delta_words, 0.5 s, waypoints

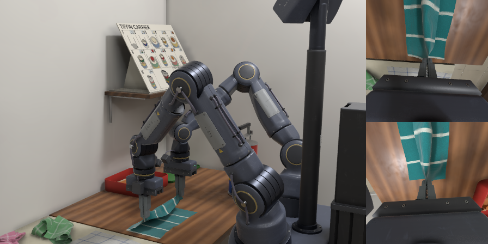R -7 558 1609, 1 100 0, -87 1 49, 2. L -117 558 1408, 1 100 0, 87 -1 -49, 2. Base. Camera 625, 0 18 98, 100 -1 0

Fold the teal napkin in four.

R right 19 down 23 near 11 tipaway 0 close 2 L right 19 down 23 near 11 close 2 B500500500
